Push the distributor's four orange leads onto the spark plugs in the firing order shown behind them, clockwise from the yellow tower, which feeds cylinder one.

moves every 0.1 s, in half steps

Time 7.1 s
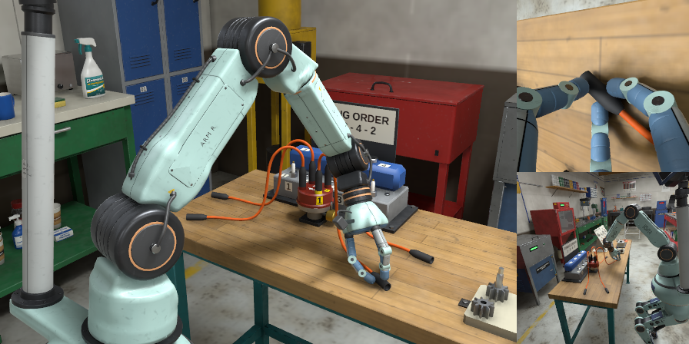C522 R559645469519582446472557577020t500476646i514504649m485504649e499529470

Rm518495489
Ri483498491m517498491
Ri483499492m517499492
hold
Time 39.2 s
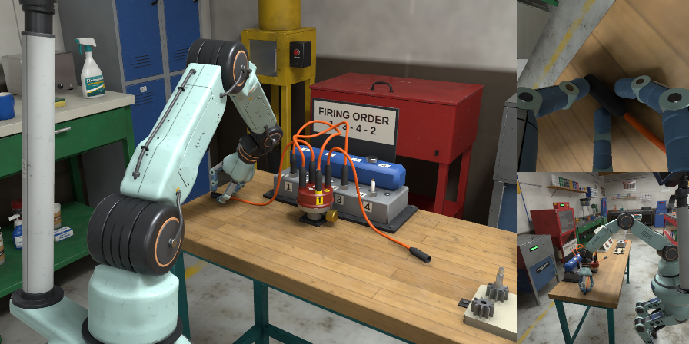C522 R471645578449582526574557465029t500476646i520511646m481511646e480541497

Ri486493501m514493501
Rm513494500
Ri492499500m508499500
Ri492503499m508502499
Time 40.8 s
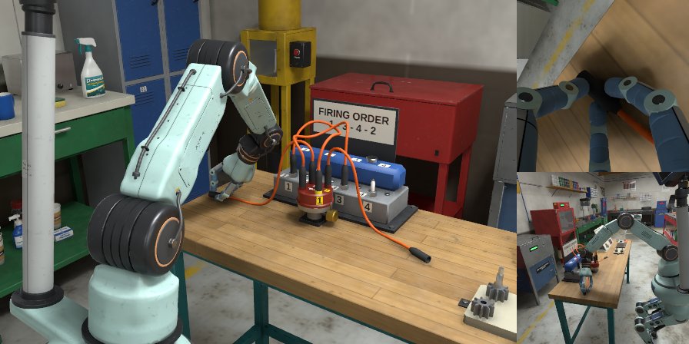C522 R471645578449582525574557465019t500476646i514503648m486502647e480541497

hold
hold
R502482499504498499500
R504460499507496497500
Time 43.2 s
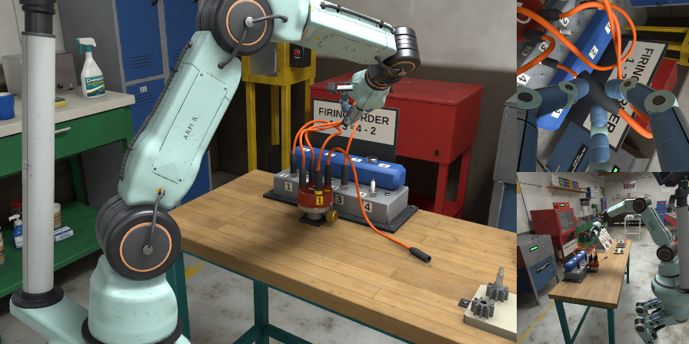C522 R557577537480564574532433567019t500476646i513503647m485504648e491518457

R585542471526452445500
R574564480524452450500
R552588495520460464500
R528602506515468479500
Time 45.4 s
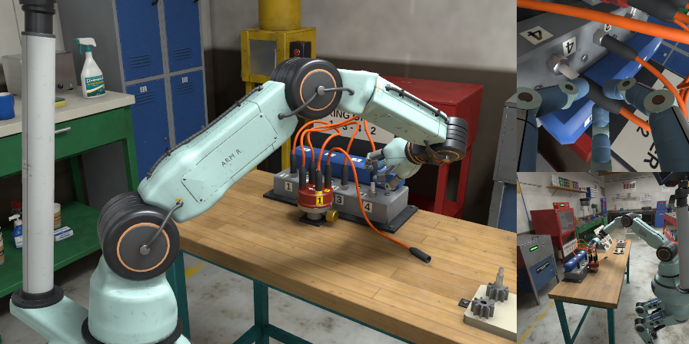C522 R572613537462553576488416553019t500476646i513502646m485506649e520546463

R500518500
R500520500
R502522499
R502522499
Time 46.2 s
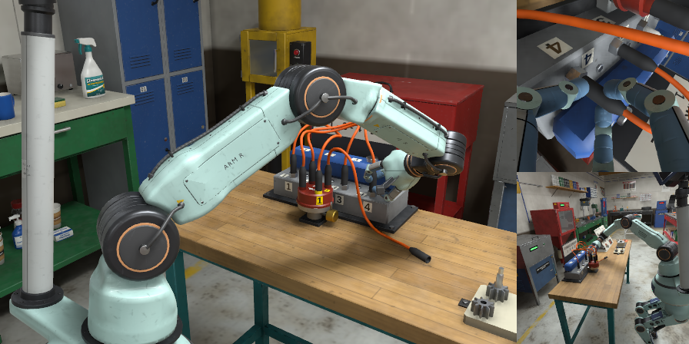C522 R572620537462553576488416553020t500476646i513502646m485509649e522549464

R500506500498500501500
hold
R500504500i490498496m512493494
R500502500i496500499m504497498
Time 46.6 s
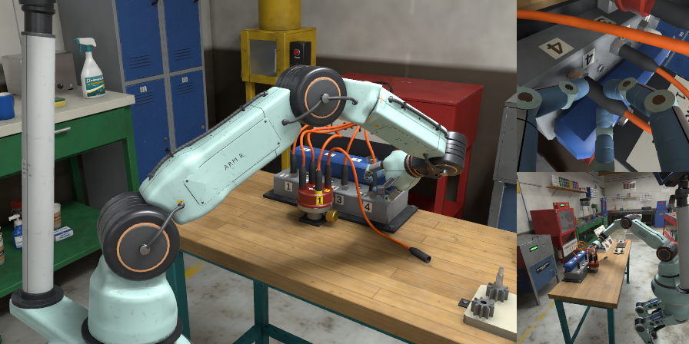C522 R572621537462553576488416553020t500476646i513502646m486511649e522549464

R501500502497500499500t500499500i501501500m499500500
R501498502486500492500t500496500i503503500m497501500
R500494504470498484500t500494500i505504500m496502499
R495488508447496473500i512511500m490505498
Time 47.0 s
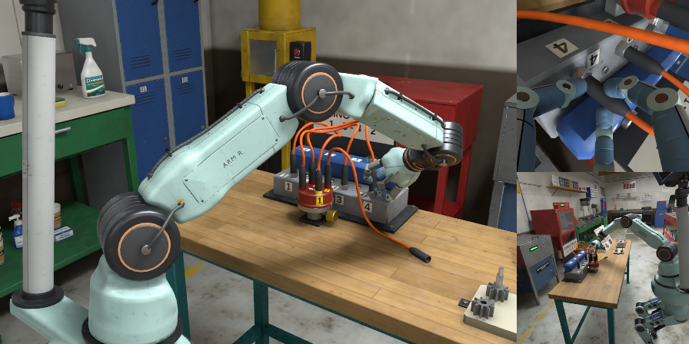C522 R572620537465564569483423562026t500473646i515502646m483512649e520547465

R492484512430496463500t500501500i510512500m493503498
R493476516420496454500i506509501m495501499
R496472517420496454500i501503500m499499499
R497476514434496463500i499500501
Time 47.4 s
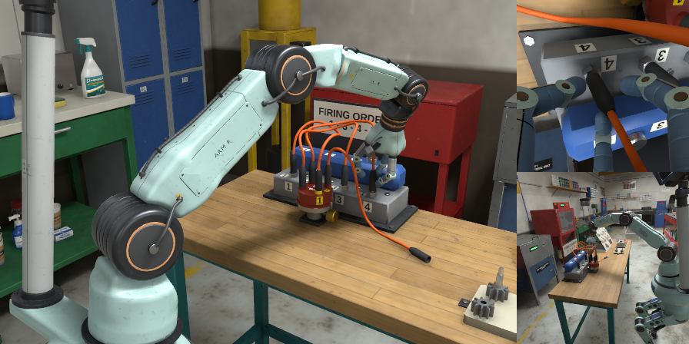C522 R571618539484594529466467588038t500473646i524513646m477514647e509542476

R499484509453498473500
R500492504475500486500i499500500
R498498501492500495500
hold
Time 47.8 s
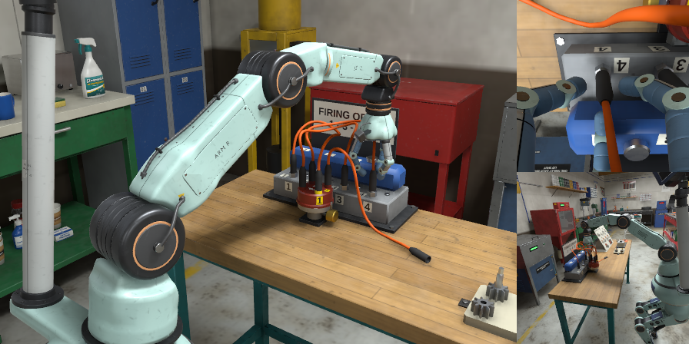C522 R571615539500600500462500593037t500474646i523513647m477513646e506545482

hold
hold
hold
R501502502t500504500i496498500m504498500
R500502504
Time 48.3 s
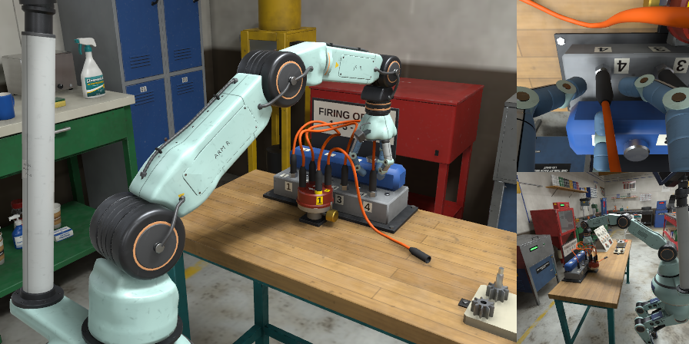C522 R571615539500600500462500592036t500474646i522513646m477513646e506545482

R498502505t500504500i496498500m504498500
Rt500504500i496498500m504498500
Rt500504500i496498500m504498500
R500500500t500504500i496498500m504497500
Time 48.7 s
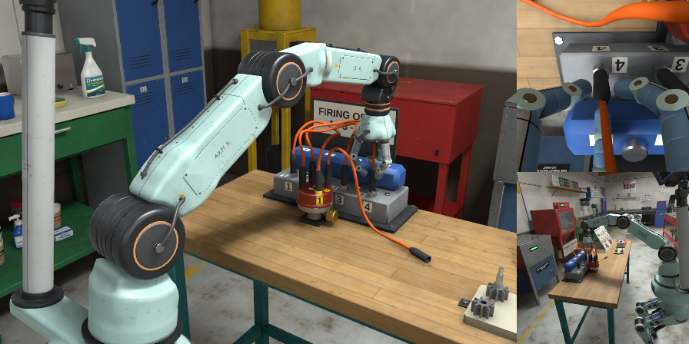C522 R571615540500600500462500592026t500479646i518510646m482511647e506545483

Rt500504500i496497500m504497500
Rt500504500i496497500m504497500
Rt500504500i496497500m504498500
R500502500t500499500i496498500m505498500
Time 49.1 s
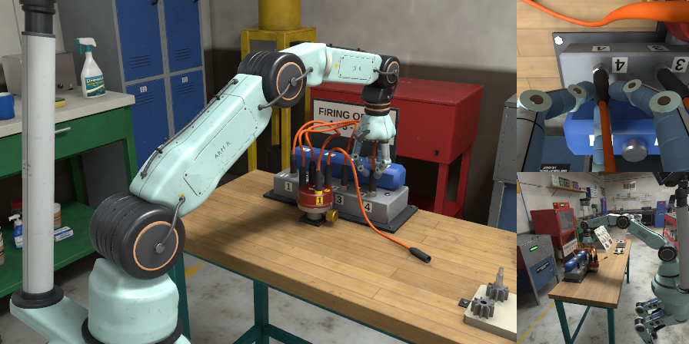C522 R571615540500600500462500592015t500484647i513507647m487507647e506545483

R499504498i499500500m505498500
R500508496t500506497i493496496m507496496
R500512496t500517492i481489487m519489487
R501516497t500525487i471484477m528484477
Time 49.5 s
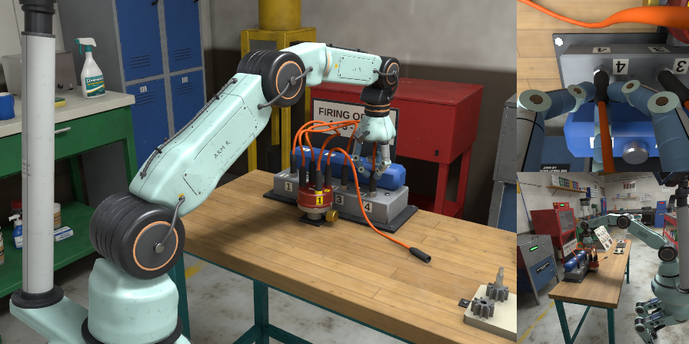C522 R571616540501600500462500592013t500484646i512507646m489507647e506545482

R500522500t500525485i469483475m530482475
R500526500
R500532500
R500536500
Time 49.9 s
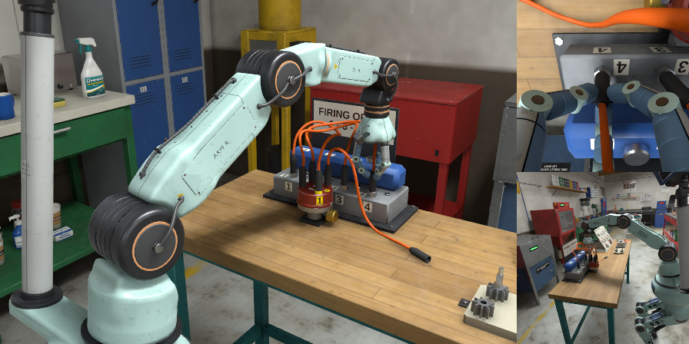C522 R571617539501600501462500592010t500486645i511507645m490507646e506545482

R500534500m529482476
hold
hold
R500518500t500513494i484490490m516490490
R500504500t500500501i499500500m501500500
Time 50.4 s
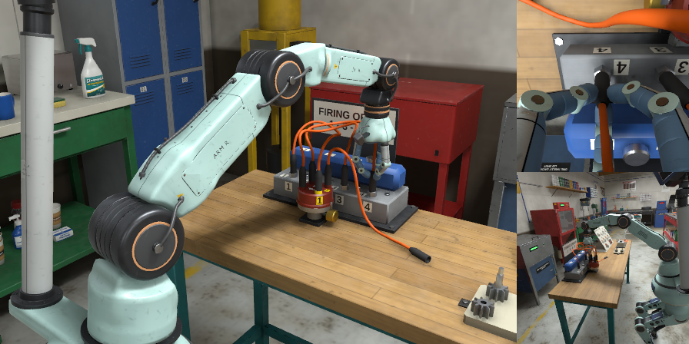C522 R571617539501600501462500592010t500486645i511507645m489507646e506545482

R500496500t500498500i502501500m498501500
R500486500t500496500i503502500m497502500
R499472498502500499500t500489500i510505500m490506500
R499458496502500495500t500488500i512506500m488506500
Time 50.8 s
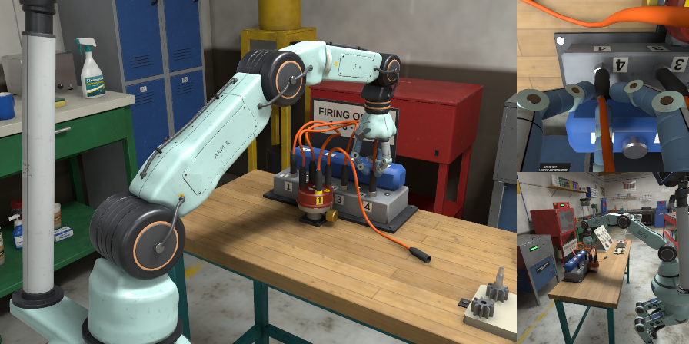C522 R571613539501600501462500592020t500481646i515509646m485510646e506544482

R501430487505500490500t500492501i510505501
R505406474504502483500
R517412449496506480500t500499501
R529434425488508479500t500499500
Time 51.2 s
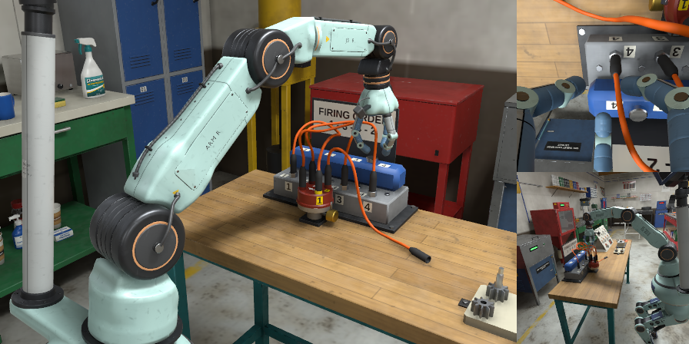C522 R573596533512599501464503593040t500472647i524514647m476515646e499533476

R539474406480510482500m500500501
R540510399475510484500
R537542402466506485500
R531568413461502489500
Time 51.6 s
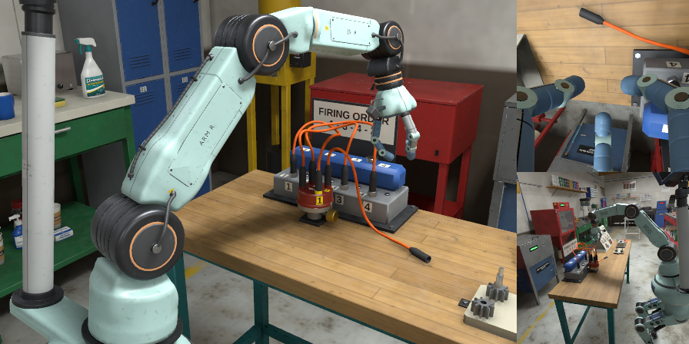C522 R581596511524595482471524593041t500472647i524514647m476515647e497528470

R523592433460496492500
R514608452460490496500
R506614472466488500500
R502616484472490505500
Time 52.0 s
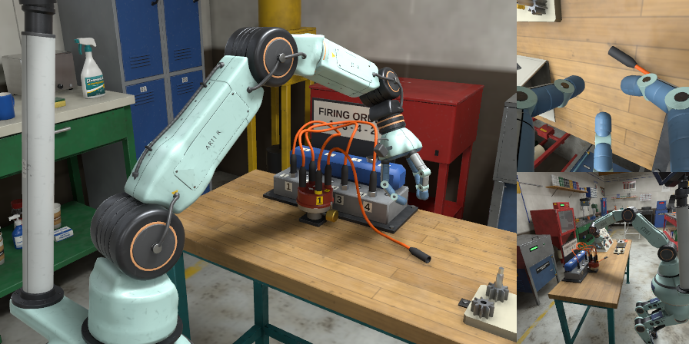C522 R585614499528587461468547582040t500472647i524514647m476515647e502535475

R501598491481492505500
R500578496487494505500
R497552499493496503500
R498532501496498501500
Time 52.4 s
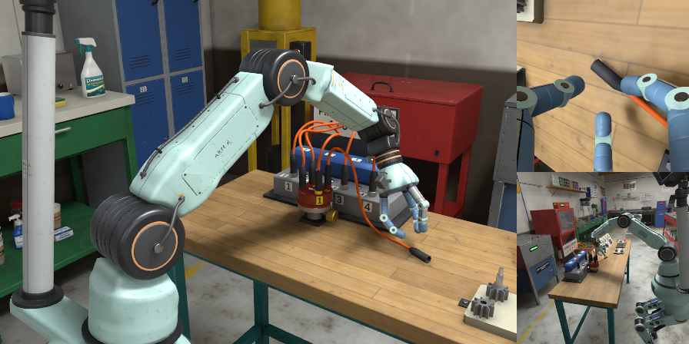C522 R585635497528582450461557573041t500472647i524514647m476515647e507544480

R500514500499500503500
hold
R500500500
hold
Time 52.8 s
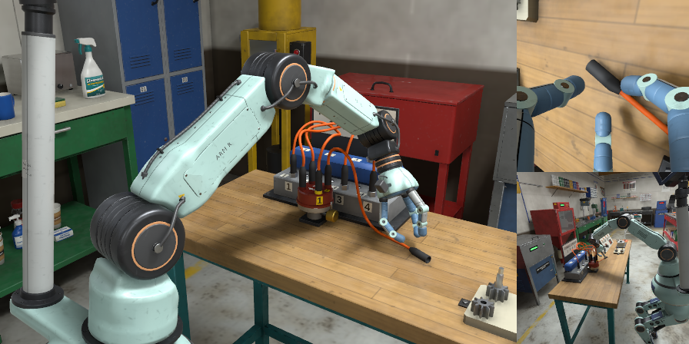C522 R585637497527582450461557572041t500472647i524514647m476515647e508546481

R500504500t500504500i496498500m504497500
R503514490499500498500t500512496i485491494m515491493
R507526480t500504500i497498500m503498500
R507528480t500515494i481489490m519489490
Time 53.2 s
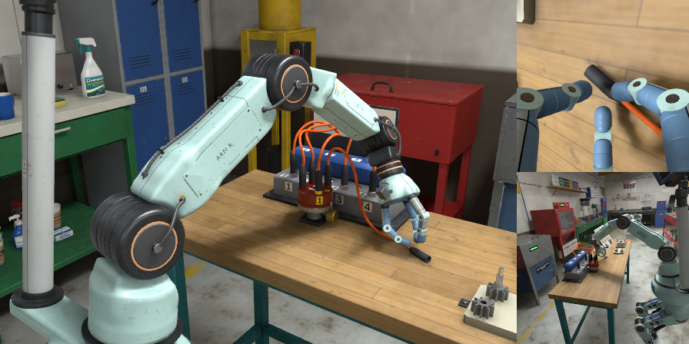C522 R586640495527582449461557572021t500480645i516509644m485509644e509546481

R507526484t500496502i505503503m495503503
R506520489
R505514492i511507505m488507505
R504508494t500497501
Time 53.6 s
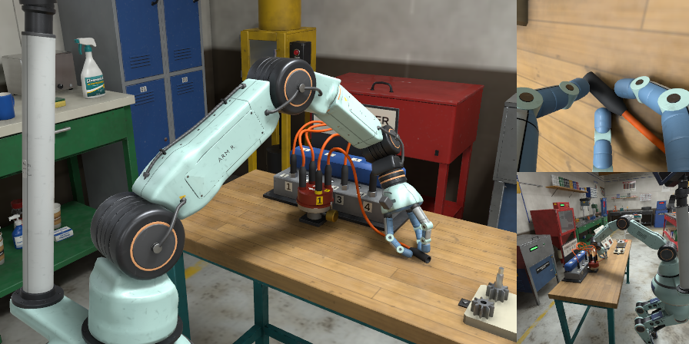C522 R587644492527582449461557572030t500476646i520511646m480511646e510548480

Rm498501500
R500500500m500501500
hold
Rm509495500
Ri487493501m513493501
Rm513492501
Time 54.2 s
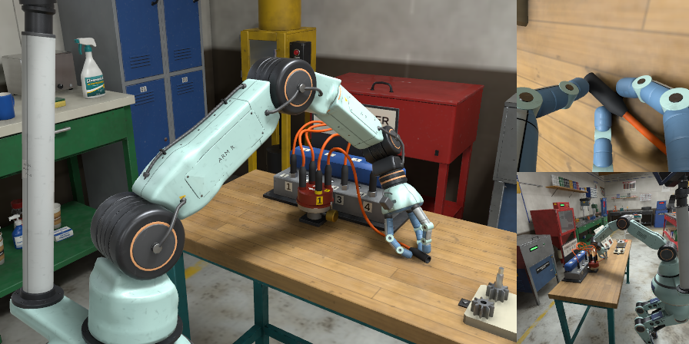C522 R587644492527582449461557572026t500476646i519511647m485509647e510548480

Ri487493500m510494499
Ri486494499m516493496
Ri482495497m520493493
Rm519495493
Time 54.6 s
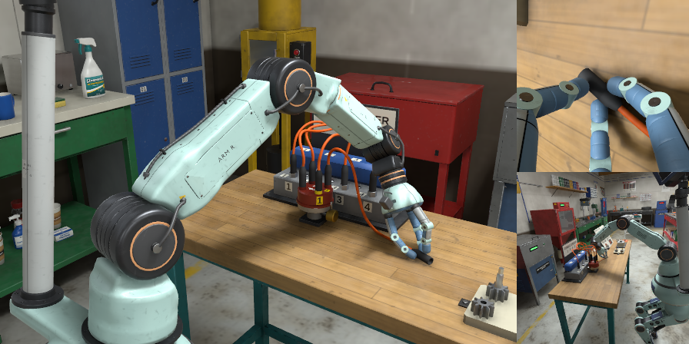C522 R587644493527582449461557572019t500476646i515504652m487502650e510548480

Ri482498495m518498493
hold
hold
Ri483497491m518498490
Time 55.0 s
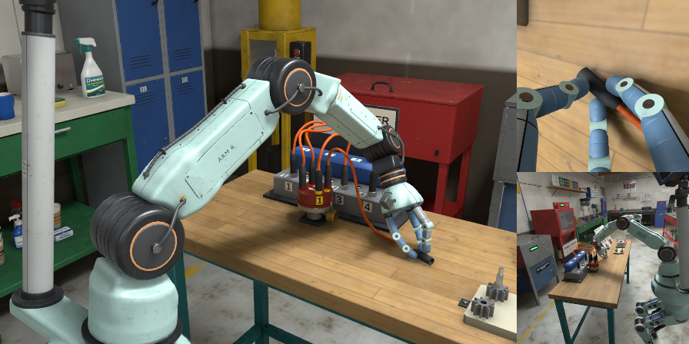C522 R587644493527582449461557572019t500476646i515504653m487501650e510548480

hold
hold
Rm517500492
Rm516500493
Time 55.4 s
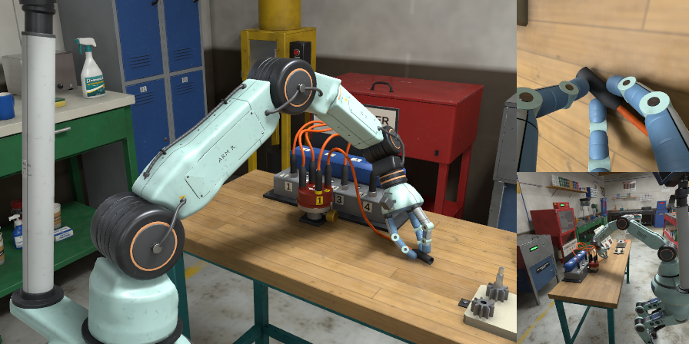C522 R587644492527582449461557572019t500476646i516504651m488501648e510548480

hold
Ri483497492
hold
hold
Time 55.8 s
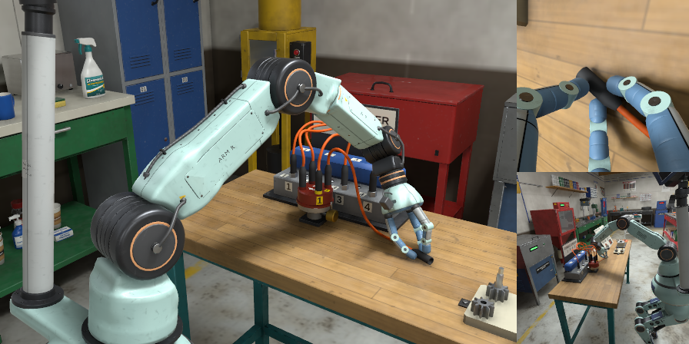C522 R587644492527582449461557572019t500476646i516504651m488501648e510548480

R500498500
R498482501501500497500
R497460503503504492500
R492428514509508484500
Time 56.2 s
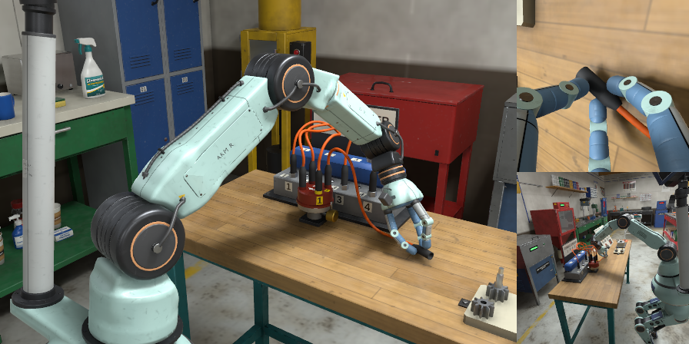C522 R587640493529582450464558573019t500476646i516504651m488501648e509545479

R483402524513512478500
R473392534518516474500
R466390545521518471500
R459400555523520470500
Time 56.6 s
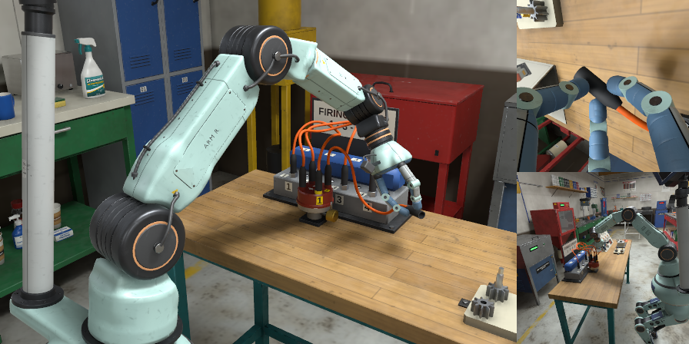C522 R582618500540581457483553583019t500476646i516504651m488501648e497532475

R454402563528524468500
R447410563531524469500
R442416565535526467500i483497492
R437422570539528468500
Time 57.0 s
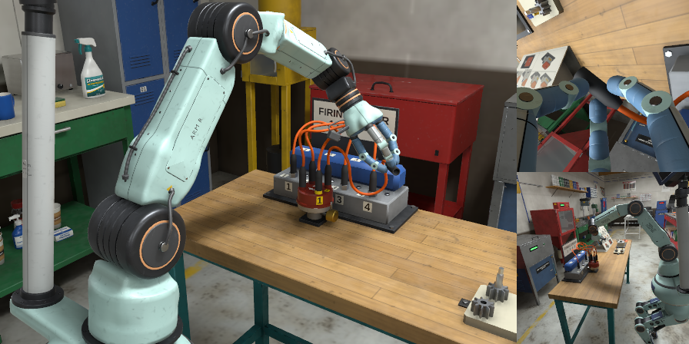C522 R573599513552578465507536593019t500476646i516504651m488501648e485522472

R431428572542530471500
R424436575547532471500i483497491
R419444574551536472500
R418452577556538474500
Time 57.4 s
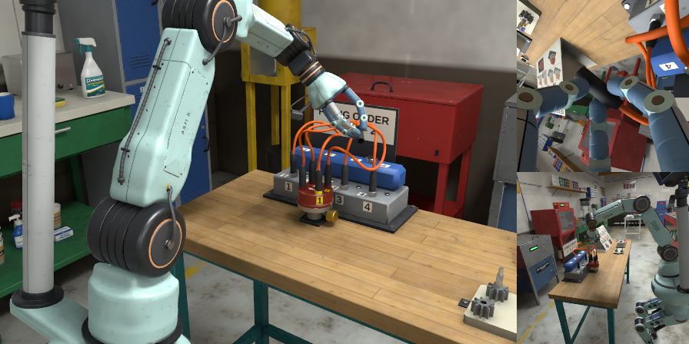C522 R557584529563574477535499594019t500476646i516504650m488501648e475517470

R421464578559540475500
R425476578562542476500
R431486576562542478500
R438496573564544482500
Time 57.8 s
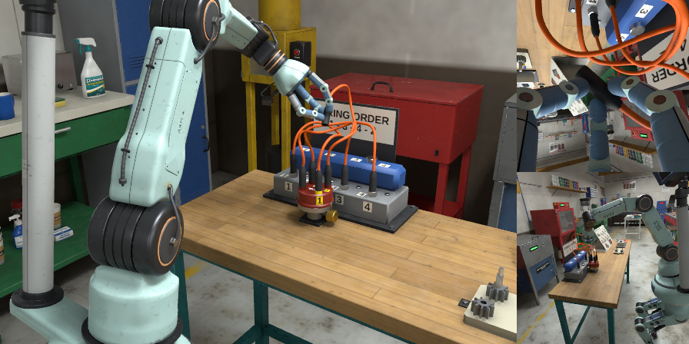C522 R538576549573568490558448563019t500476646i517505649m489501648e469517474

R445504573564546484500i483496491
R450518571564546482500
R456532564562544482500
R470558550552542484500i484496491
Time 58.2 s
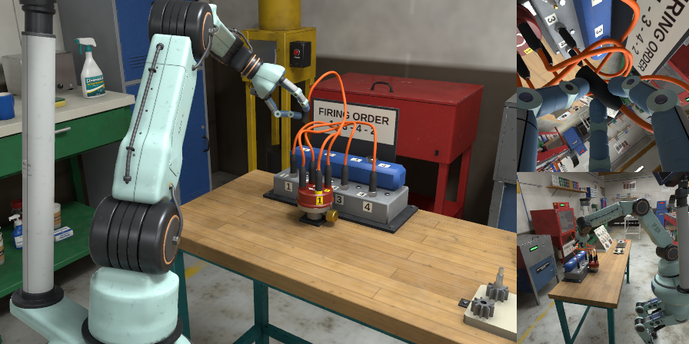C522 R527580564579562494562422511019t500476646i517505649m489501648e465523484

R484582536538536487500
R496592519518524491500
R504586505502514495500
R511576496495508498500
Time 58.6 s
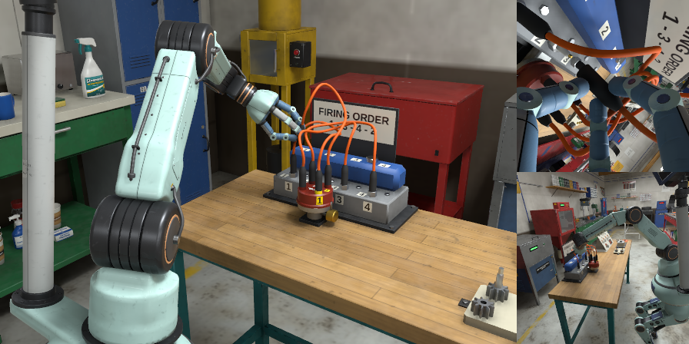C522 R526598569581557488555418485019t500476646i517505648m489500648e465533495

R521564492492506501500
R531542486494506500500
R538518481497506499500
R535506480500506500500
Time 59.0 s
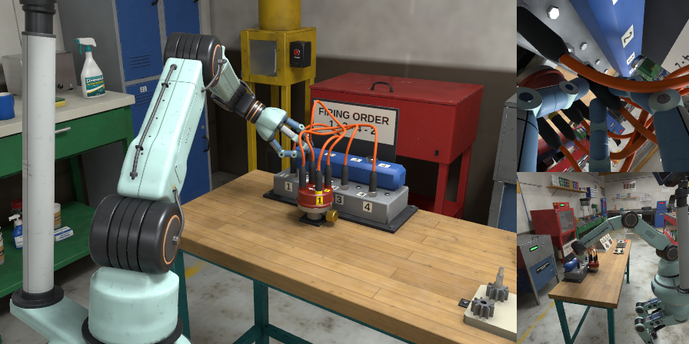C522 R532608566581556481554417486019t500476646i517505648m489500648e468538499

R528502485500506500500
R520502490
R510502494500502500500
hold
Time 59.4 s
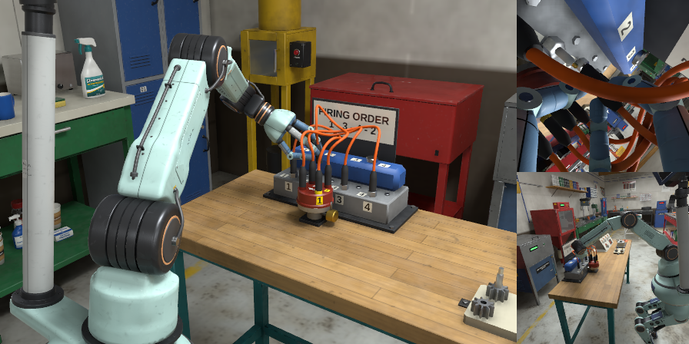C522 R537608563580556479554417485019t500476646i517505648m489501648e471539499

R502500499
hold
hold
R497506497
R492512497
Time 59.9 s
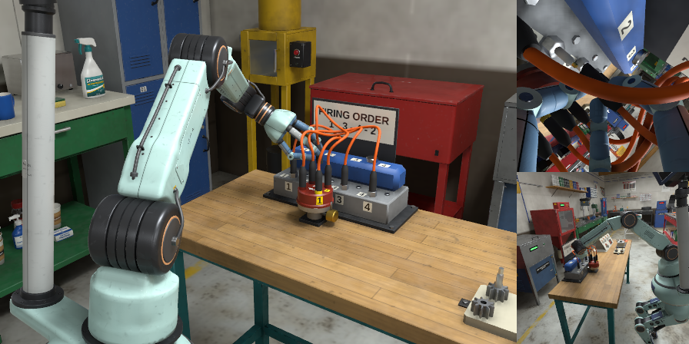C522 R537609563580556478554417485019t500476646i517505648m489501648e471539499

R495514498
R497516499
R500516500
R501518502500500500500
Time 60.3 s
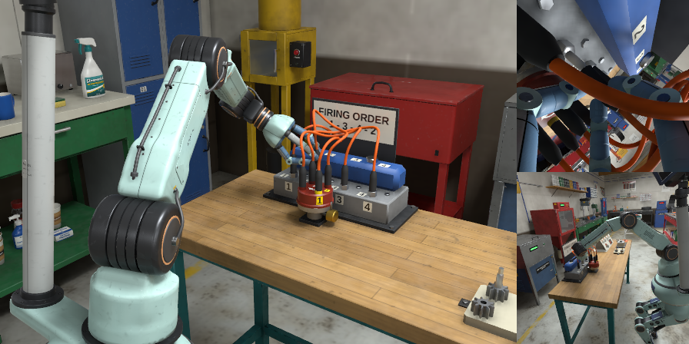C522 R536612563580556478554417485019t500476646i517505648m489501648e470540500

R503520501
R504522500
R504522500
R503522501
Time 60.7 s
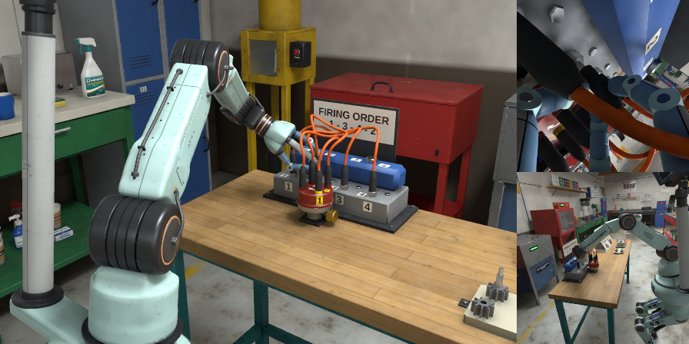C522 R536616563580556478554417485019t500476646i517505648m489501648e471542501

R503522501
R503520501
hold
R500510500
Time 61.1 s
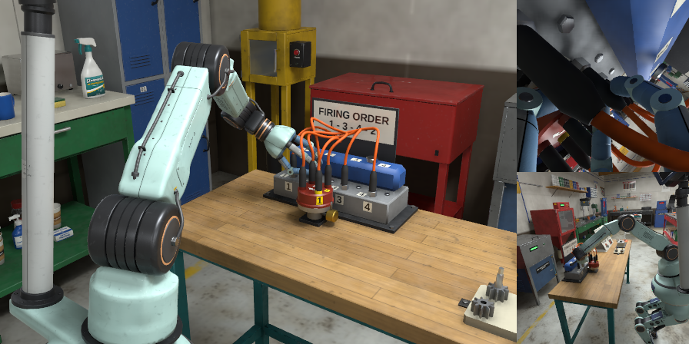C522 R537619563580556478553417484020t500476646i518506648m490503648e471543502

hold
hold
R502504499i500504498m498504498
R502500499499500503500t500498501i505508498m484512498
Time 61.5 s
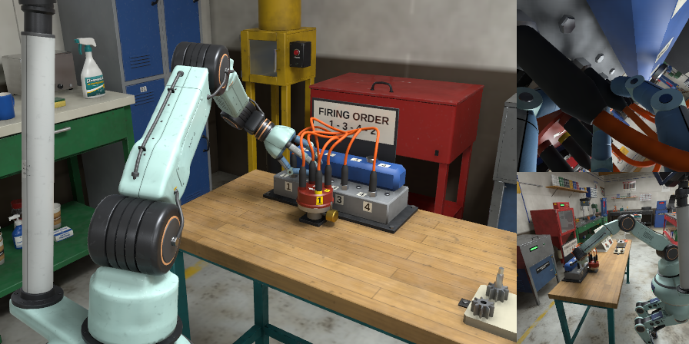C522 R537619563580556479553417484020t500476646i518507648m490504648e471543502

R502498499501500514500t500498500i506508497m482513497
R504494499508500531500i505506498m485510499
R507490497515500556500m496502501
R512486498521502576500i501501500m500499502
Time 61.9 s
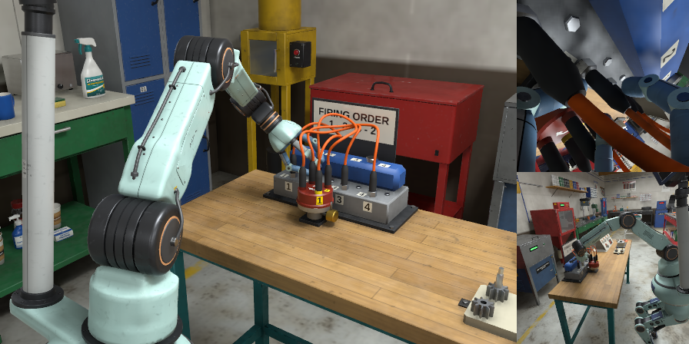C522 R537619563569569481567428482039t500474646i524515645m476515645e475539498

R518480497522502586500i499498501m501498502
R523476500525498587500i498497501
R525480499524496572500m502506501
R521486498518496551500m501507501
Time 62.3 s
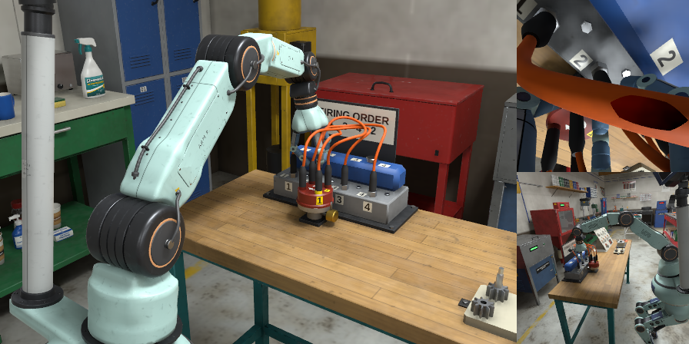C522 R539616563513599496595487472036t500474646i523513646m478511647e487539492

R508490499509496529500m500505500
hold
R502498499
Rm499502500
